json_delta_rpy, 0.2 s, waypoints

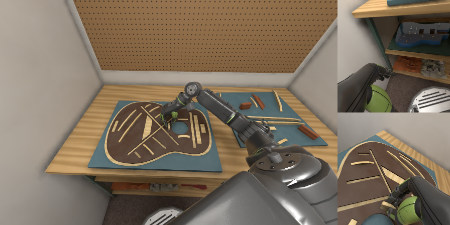R 458 -239 920, -12 9 -99, 52 86 1, 4, tips 15 36 124, 24 54 126, 6 56 125, -10 42 57, -21 41 52. L 146 220 773, -8 -38 -92, -98 -13 14, 96, tips 15 12 123, 21 -106 124, 4 -106 125, -13 -107 122, -28 -104 102. Base. Head -29 46. Camera 91 -39 1433, 61 -33 -72, -48 -88 0

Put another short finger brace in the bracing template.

{"right": {"position": {"x": 0.4, "y": -0.4, "z": -1.0}, "rotation": {"roll": -2.1, "pitch": -4.0, "yaw": -0.9}, "grip": 0.00, "thumb": {"thumb_x": 1.5, "thumb_y": 7.2, "thumb_z": -2.1}, "index": {"index_x": -1.2, "index_y": -3.8, "index_z": -1.0}, "middle": {"middle_x": 0.2, "middle_y": -3.0, "middle_z": -1.2}, "ring": {"ring_x": -0.2, "ring_y": -0.2, "ring_z": 0.1}, "little": {"little_x": 0.4, "little_y": -0.7, "little_z": 0.5}}, "left": {"thumb": {"thumb_x": 0.0, "thumb_y": -0.1, "thumb_z": 0.0}}, "base": {"forward": 0.0, "left": 0.1, "turn_left": 0.0}, "head": {"pan": 0.1, "tilt": 0.0}}
